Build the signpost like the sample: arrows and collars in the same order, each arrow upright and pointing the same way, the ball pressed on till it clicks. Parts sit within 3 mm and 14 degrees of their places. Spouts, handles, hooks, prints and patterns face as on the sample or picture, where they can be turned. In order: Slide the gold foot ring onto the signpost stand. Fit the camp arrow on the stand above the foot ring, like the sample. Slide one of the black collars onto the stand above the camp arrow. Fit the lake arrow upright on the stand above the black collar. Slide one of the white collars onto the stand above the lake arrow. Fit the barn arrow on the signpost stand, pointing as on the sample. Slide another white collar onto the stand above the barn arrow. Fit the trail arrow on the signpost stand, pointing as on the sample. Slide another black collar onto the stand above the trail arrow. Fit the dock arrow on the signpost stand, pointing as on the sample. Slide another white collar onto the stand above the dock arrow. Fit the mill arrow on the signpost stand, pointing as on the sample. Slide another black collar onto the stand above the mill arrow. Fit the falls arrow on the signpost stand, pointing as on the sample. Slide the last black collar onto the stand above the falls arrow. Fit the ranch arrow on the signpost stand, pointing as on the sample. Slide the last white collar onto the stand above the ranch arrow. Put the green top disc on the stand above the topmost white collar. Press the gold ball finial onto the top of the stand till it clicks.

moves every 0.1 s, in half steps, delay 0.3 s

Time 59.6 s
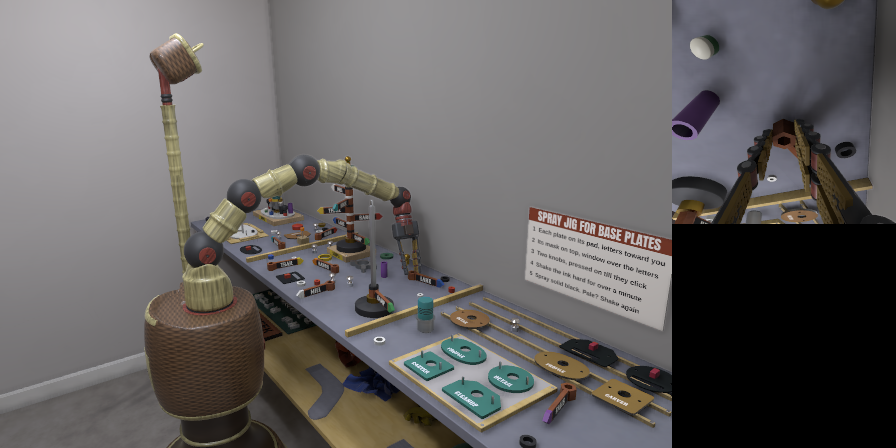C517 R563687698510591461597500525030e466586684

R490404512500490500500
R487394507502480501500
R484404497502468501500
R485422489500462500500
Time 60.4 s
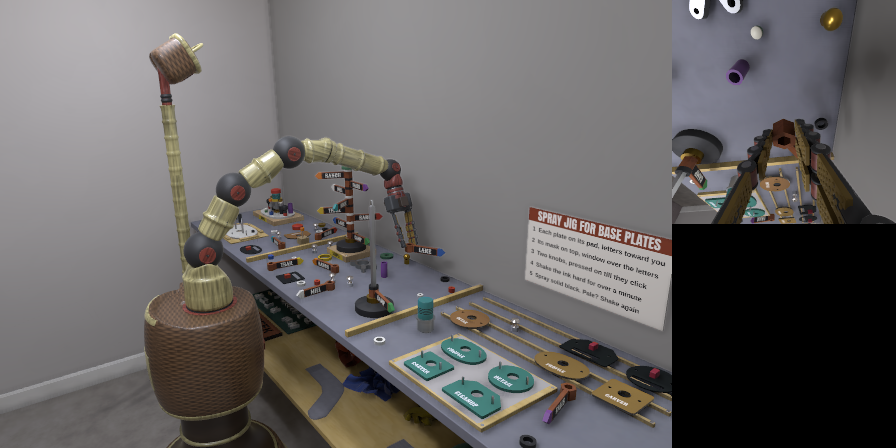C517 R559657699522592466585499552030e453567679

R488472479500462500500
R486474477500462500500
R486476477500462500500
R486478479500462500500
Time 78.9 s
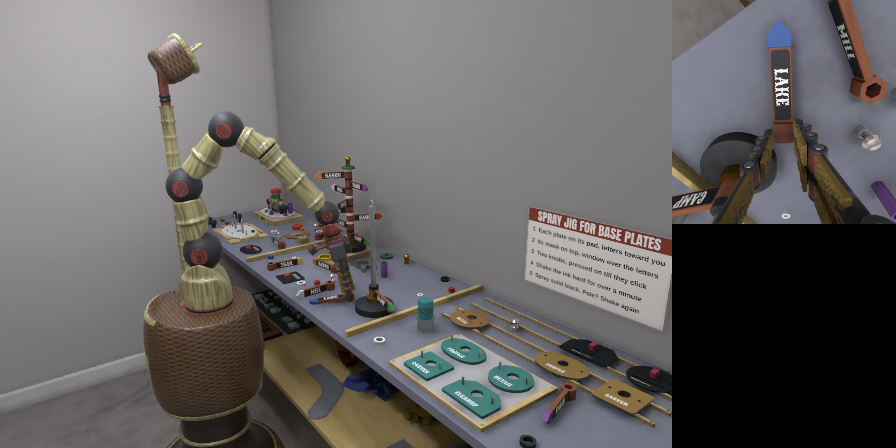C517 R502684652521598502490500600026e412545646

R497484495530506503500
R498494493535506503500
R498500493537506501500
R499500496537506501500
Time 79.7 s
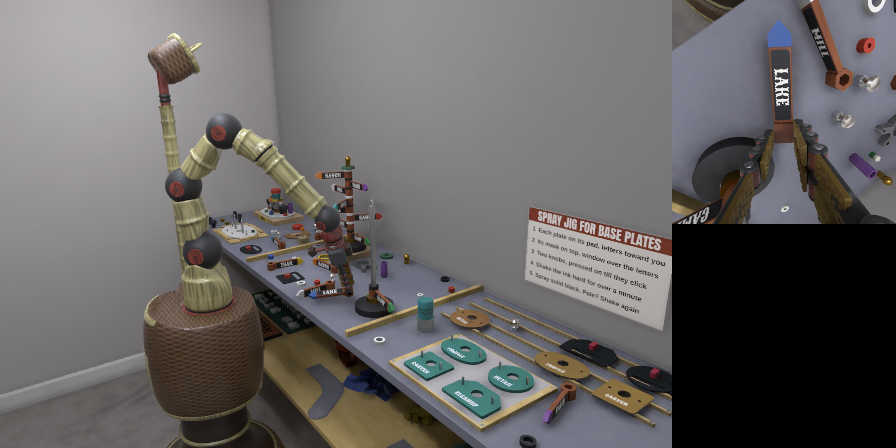C517 R502680651520591536496464593026e414547639

R497500495538506499500
R499500497536506499500
R497502497534506498500
R497502497530506499500
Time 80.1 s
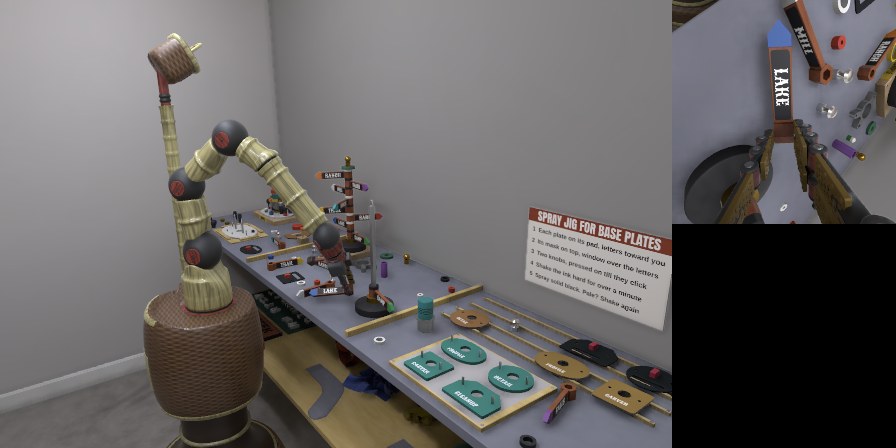C517 R502681650522578559500439579026e420552631

R499504497523504499500
R498510499517502499500
R498514499513502498500
R496518499509502499500
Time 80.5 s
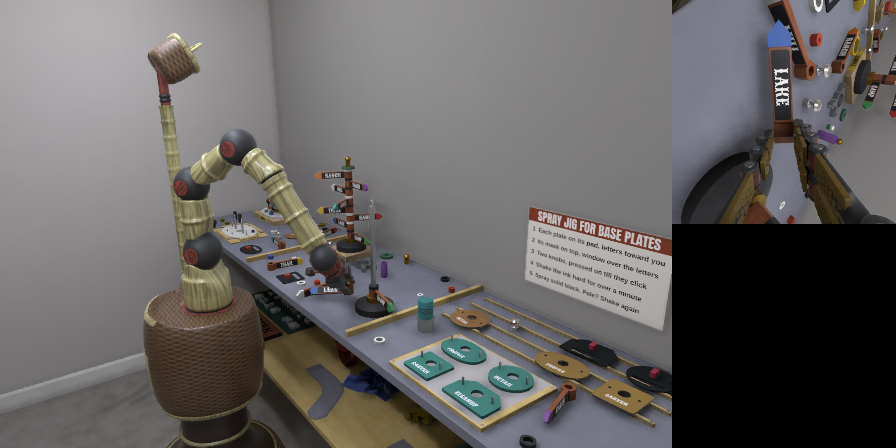C517 R502682649525561575502422563026e426558624

R497516501504502499510
R497510501502500501506
hold
hold
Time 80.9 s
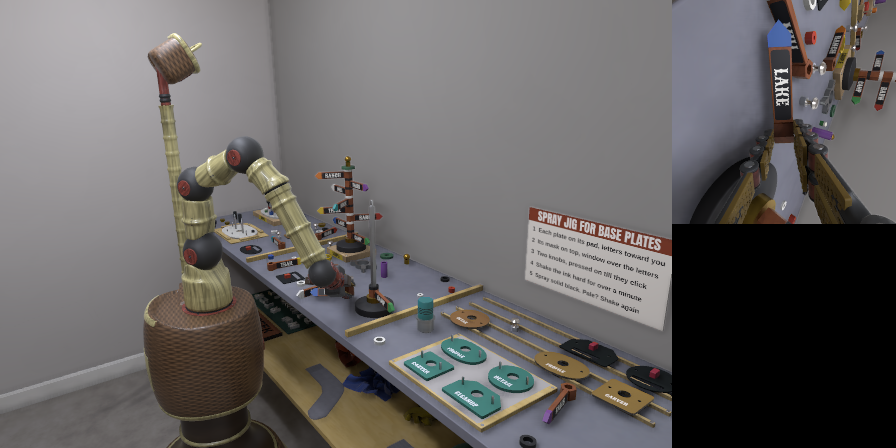C517 R502685649527554580502417556026e430563621

hold
hold
hold
hold
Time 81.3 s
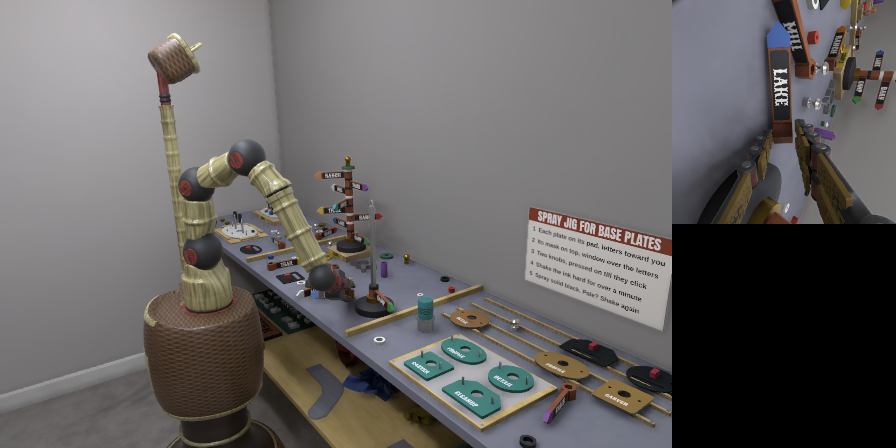C517 R502686649527554580502417555032e431563620

hold
hold
R497496503
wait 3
R495496496
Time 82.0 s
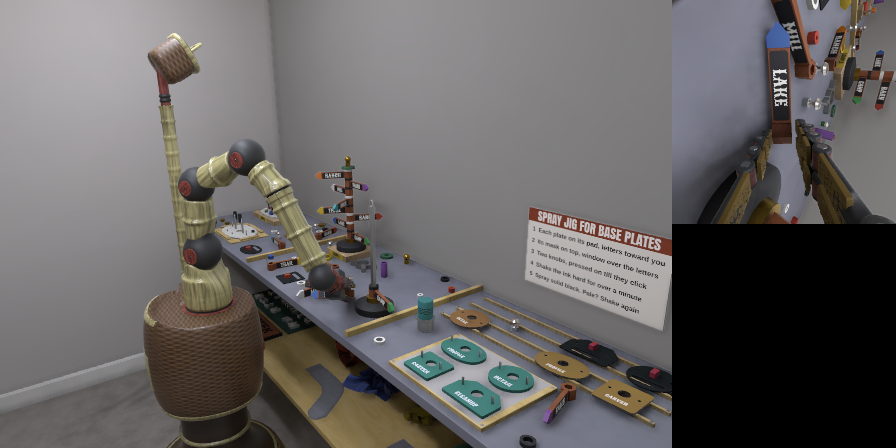C517 R502686649527554580503417555032e431563620

R494496492
R493494487
R492492485
R493484483
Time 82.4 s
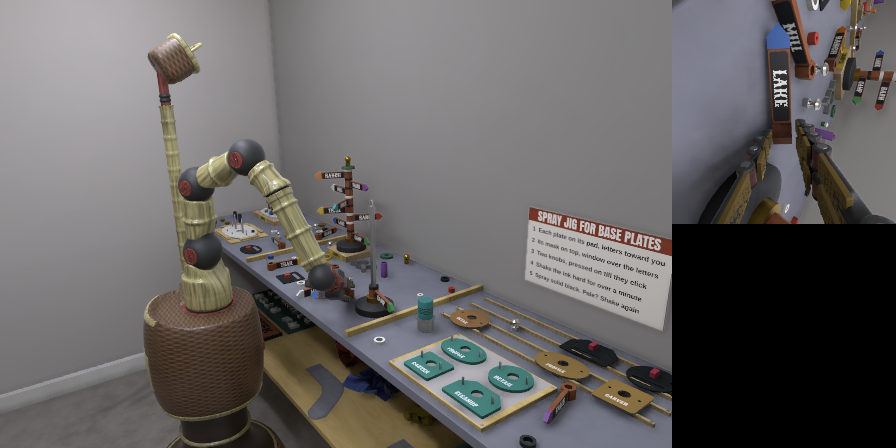C517 R502686648527554580503417555032e430563620

R493476483
R491460482
R491450481
R492456485
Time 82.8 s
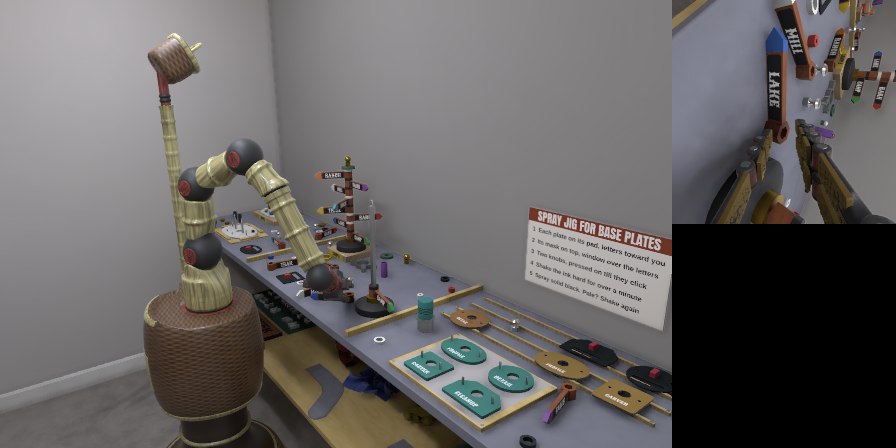C517 R500684645527554580503417555032e429562619

R494472492
R497486497
hold
R497496501
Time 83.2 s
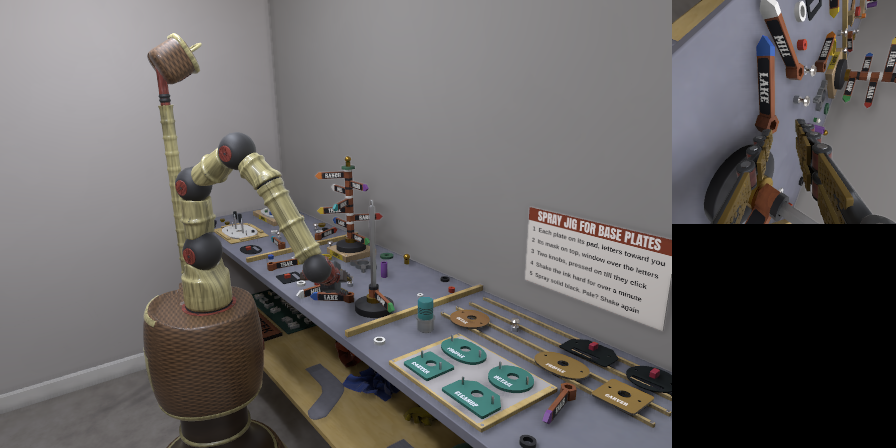C517 R499676641527554580502417556032e424558620

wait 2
R499496504496504501500
R498494506490508499500
R499490510482514498500
R498490514475520499500
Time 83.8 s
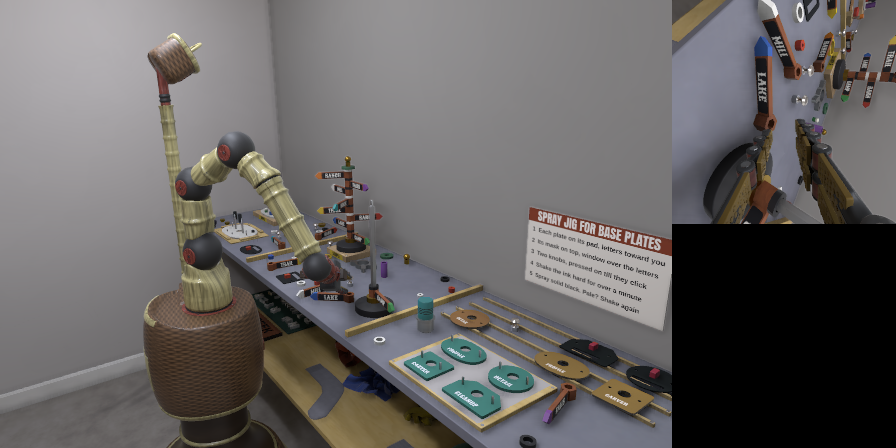C517 R499675641527554580503417556032e423557621

R499492516471522499500
R497492516470524501513
R499492516470524501500
R499490516468524502500
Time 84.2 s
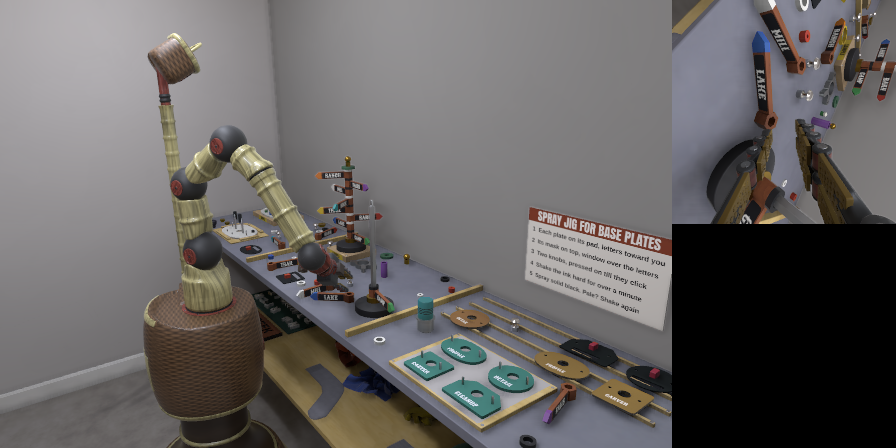C517 R499674643536565567510426566032e412550630

R500492515468522502500
R498492514469522505500
R496492513471522506500
R498490512471522506500
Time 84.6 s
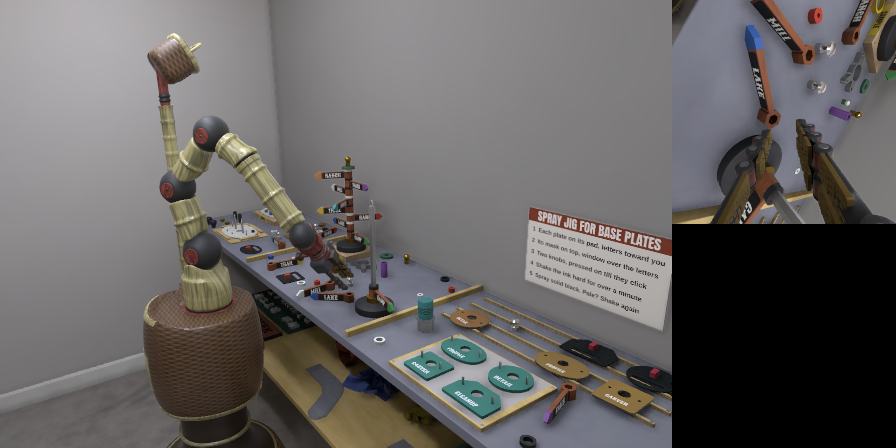C517 R499674646544576547522440577037e401546638

R497492510475518505500
R500494508482512505500
R498496506486510506500
R498494506486510504500
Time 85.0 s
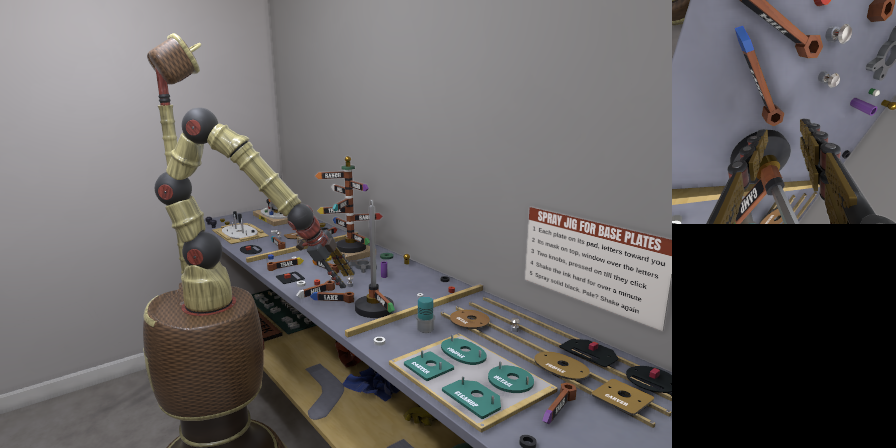C517 R499672650546587519538461584045e394538644

R497496510488510505500
R498494508489510503500
R498494506489510503500
R498494506486510504500e512500510
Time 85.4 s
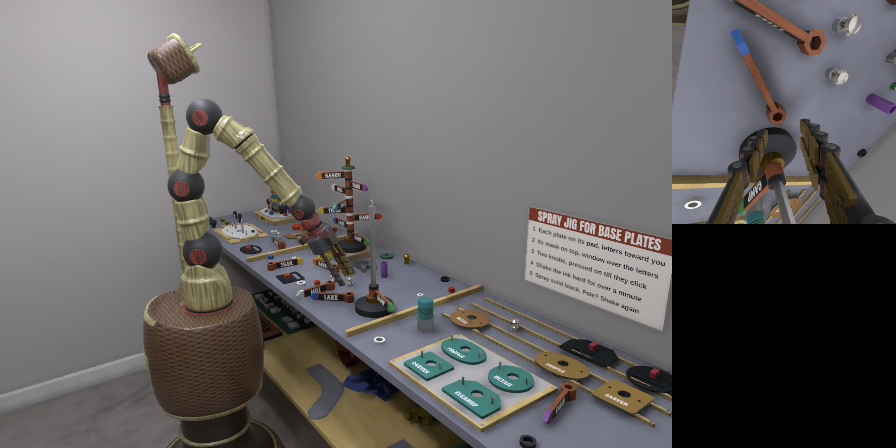C517 R499672651544589507545471584045e397534645

R498494506484512505500
R500496506479514508500
R502500507476516509500
R505512506479516508500
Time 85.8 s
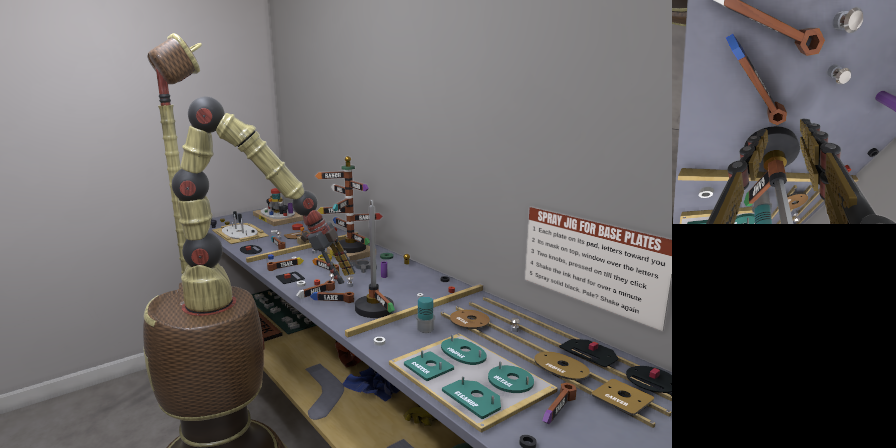C517 R499671653541591494553482583045e399533647

R504520501486510506500
R503522497493504502500
R499514496
R497506497
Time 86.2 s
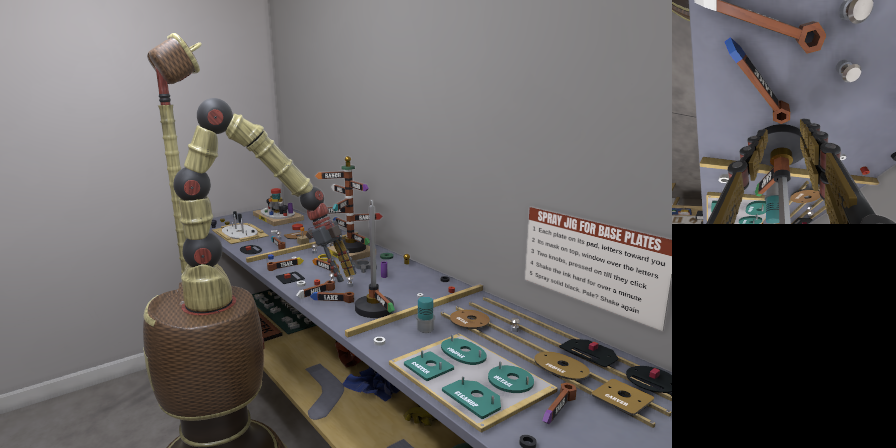C517 R500673655534591475562498578045e407536652

hold
hold
hold
hold
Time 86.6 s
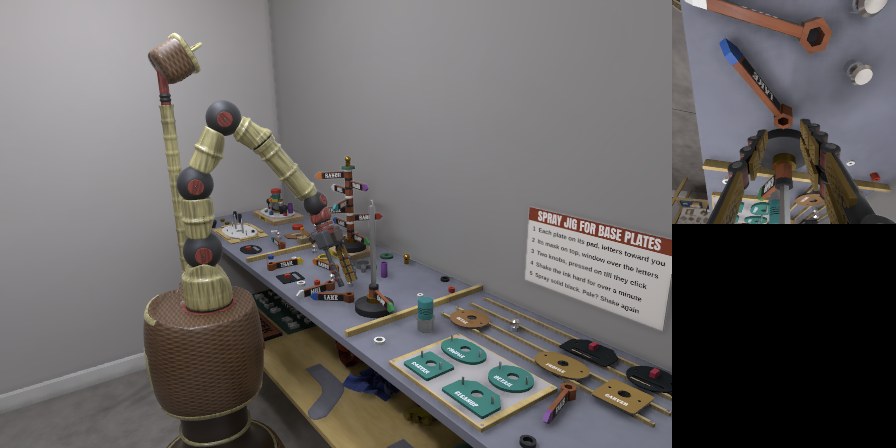C517 R500676655533590473563500578045e409537653

hold
R499496496
hold
hold
R501498498
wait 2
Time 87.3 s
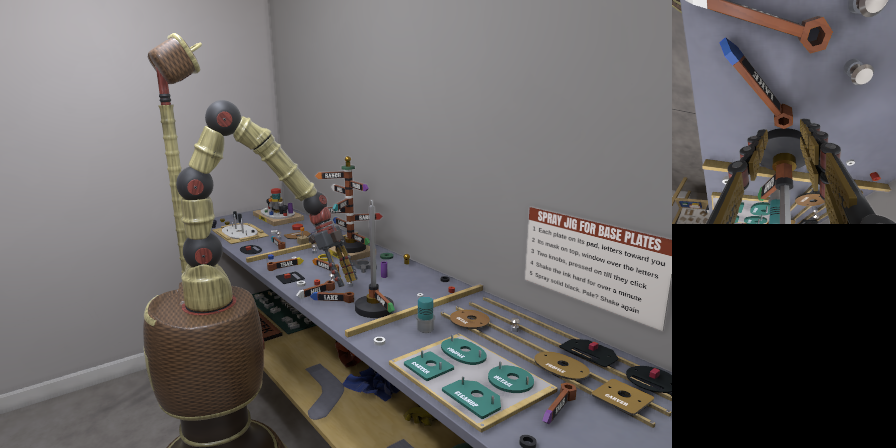C517 R500676654533590473563500578045e409537653

R499506497500502500500
R499516496
R504532495
R504542493500502500500
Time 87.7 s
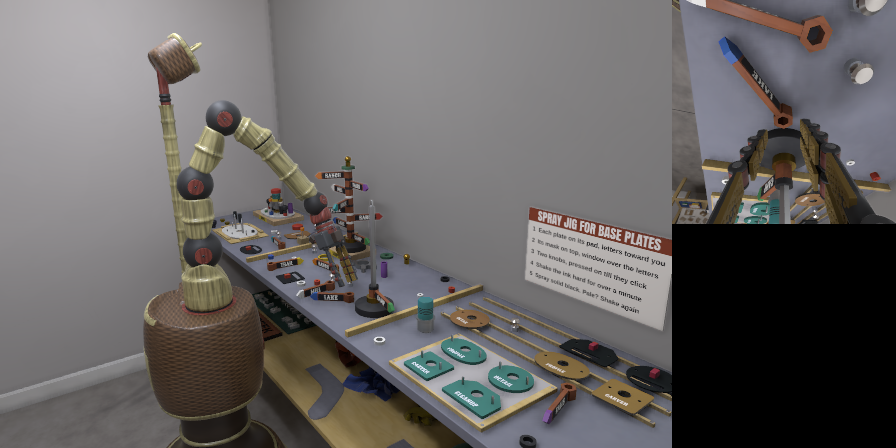C517 R500676654533590473563500578045e410537653

R504540493
R504530495
R502518494
R499512496
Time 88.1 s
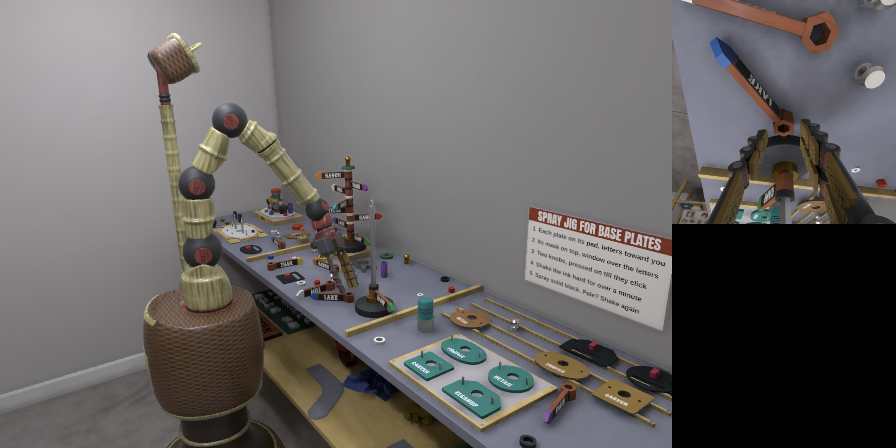C517 R501682654533591473564500577045e415539654

hold
R499500497
hold
R499498497500500500476
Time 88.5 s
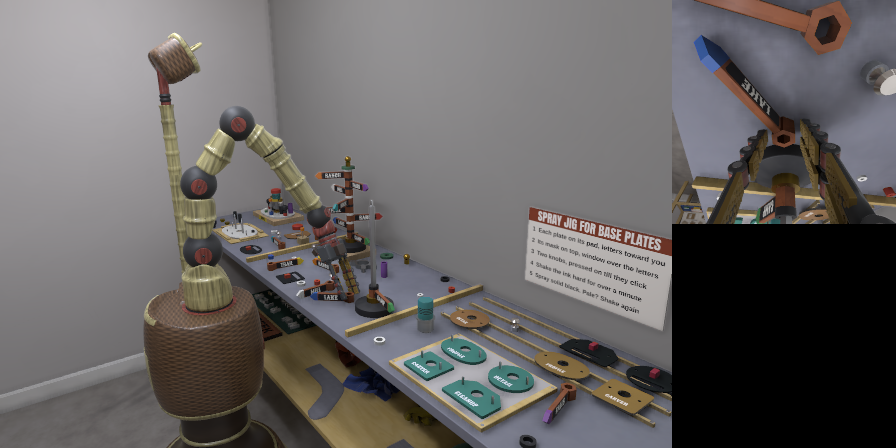C517 R502688653533590473564500577045e419542655

hold
hold
hold
hold
hold
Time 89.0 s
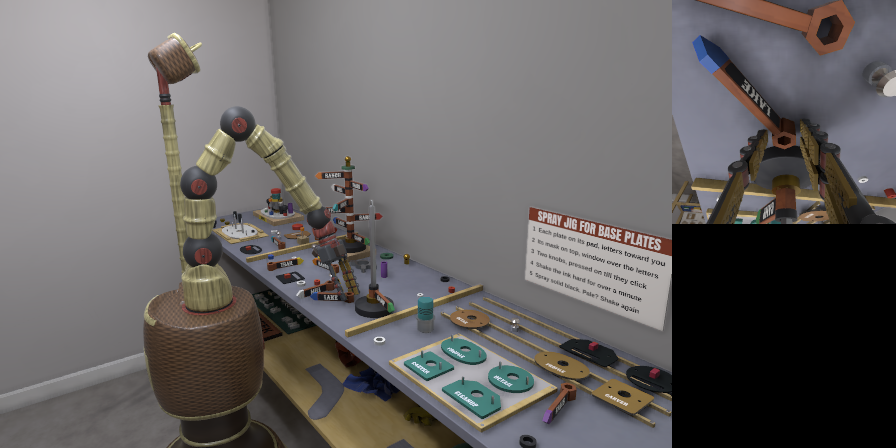C517 R502688653533590473564500577040e419542655

hold
hold
hold
hold
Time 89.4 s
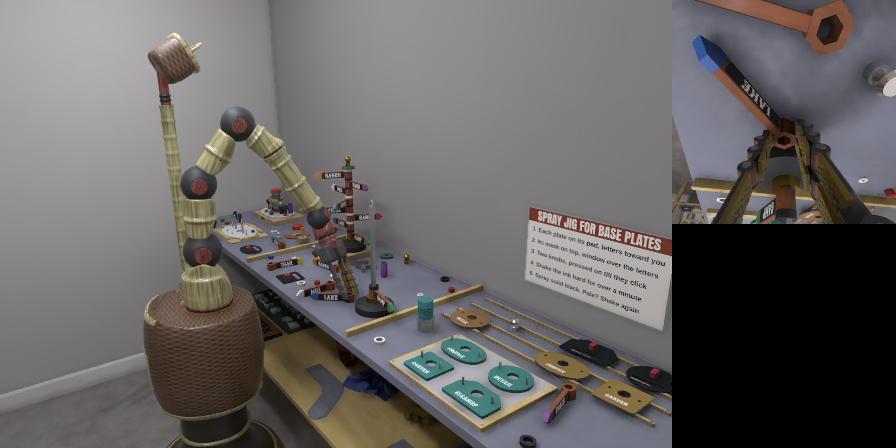C517 R502688653533590473564500577030e419542655

R497480501
R492460504
R487432507
R484410505502502501500
R486394504502506501500
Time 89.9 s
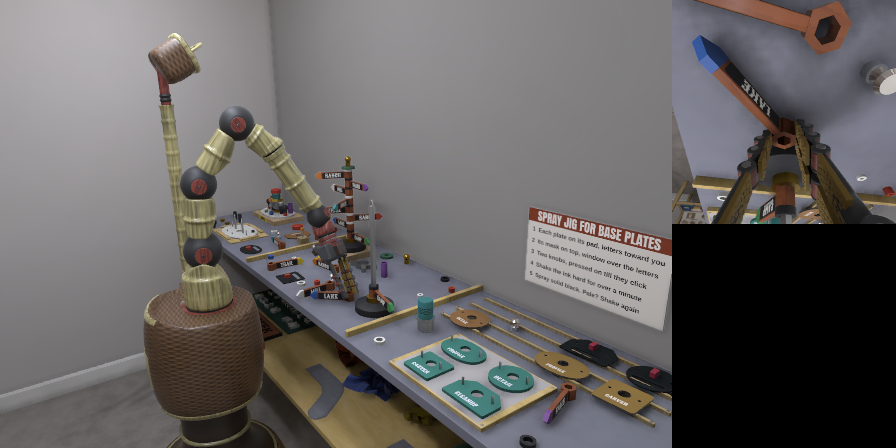C517 R502685654533590473564500577030e416540654

R490390499499510502500
R495390488499514502500
R501390477499520502500
R508394463500528500500
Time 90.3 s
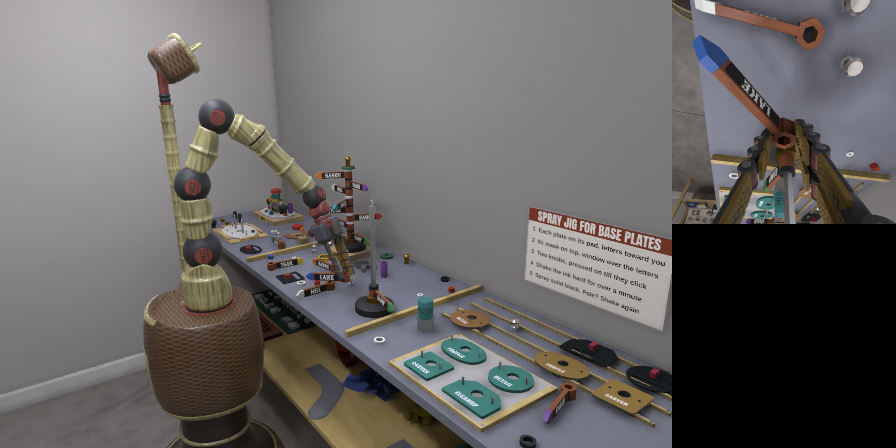C517 R499664654532591472567499574030e401534650

R512396456500536500500
R511396457498538499500
R508392463497538501500
R503390470497538501500
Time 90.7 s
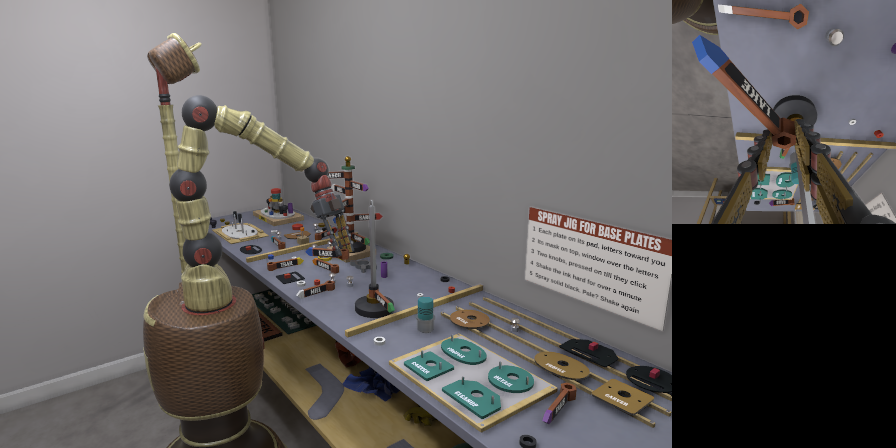C517 R500642648526591468580499561030e392532647

R501388475500538500500
R504388480498538499500
R510390480497540501500
R527398481497540501500
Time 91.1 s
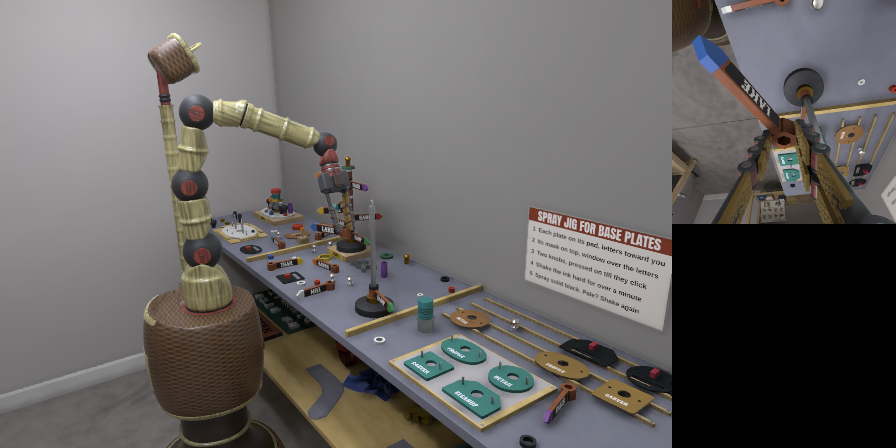C517 R501620642516591462593499537030e391531647

R544406480500540500500
R562418482500538500500
R573432481498536499500
R572452483497530501500
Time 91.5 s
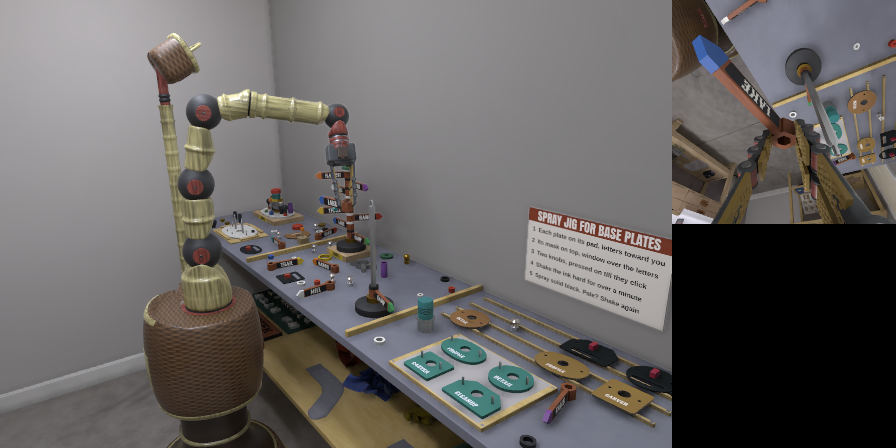C517 R504601639506591459599500514030e397531647

R560468487498522499500
R538488491498514499500
R518500495
R505502497
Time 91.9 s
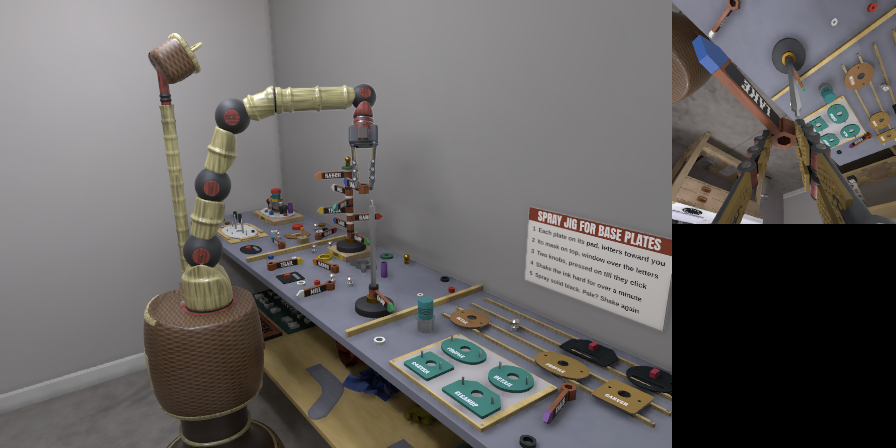C517 R521588636495591459599501488030e421537650

hold
hold
hold
hold
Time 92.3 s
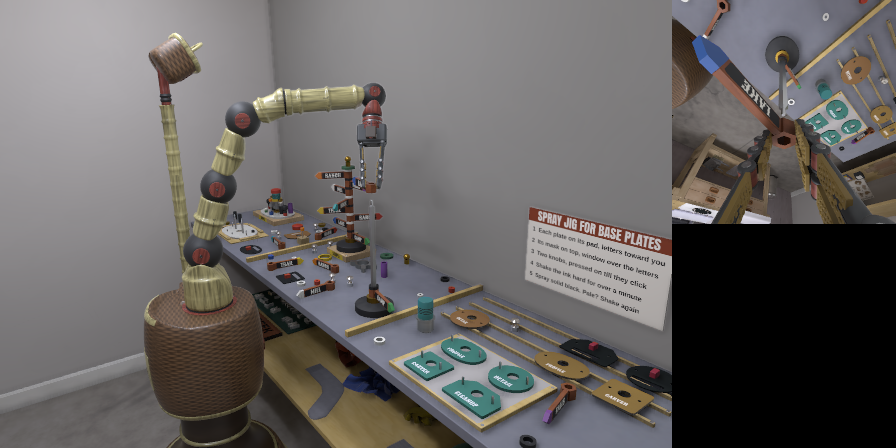C517 R523588636494591459599500486030e424538650

R498512499
R496526499
R496532499500502500500
R498530499
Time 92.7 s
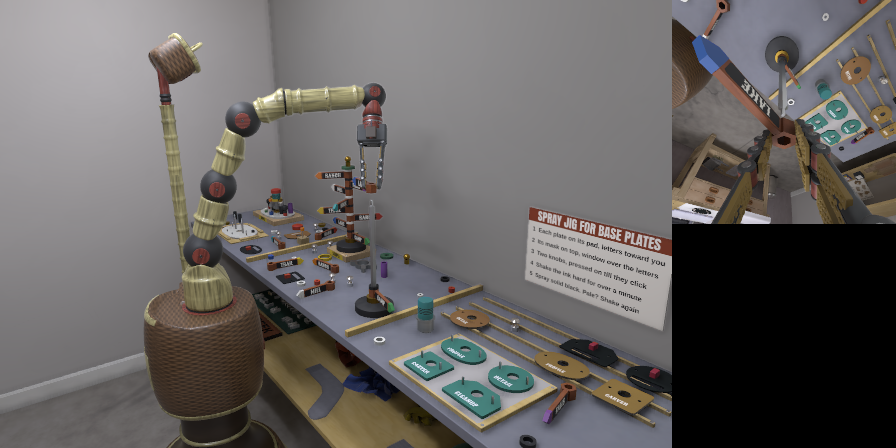C517 R523589636494591459599500486030e424538650

R498532499
R498530499
R496528499
R496532499
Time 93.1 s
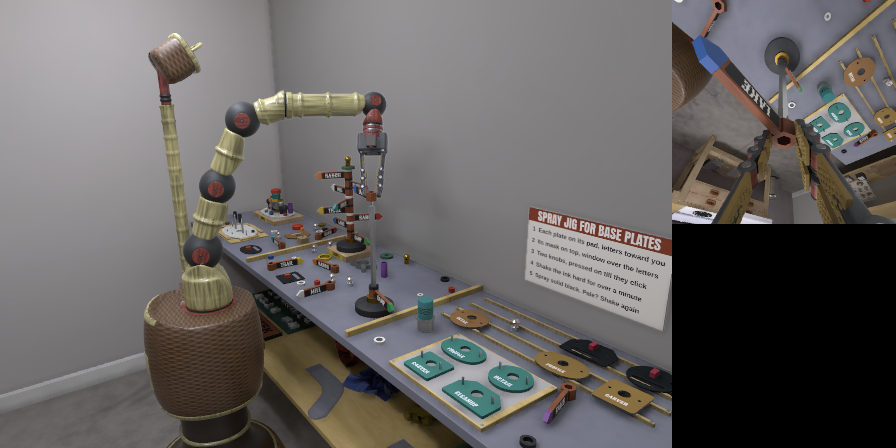C517 R523597636493591458599501485030e424538650

R498546499
R499562497
R499578497
R499588497
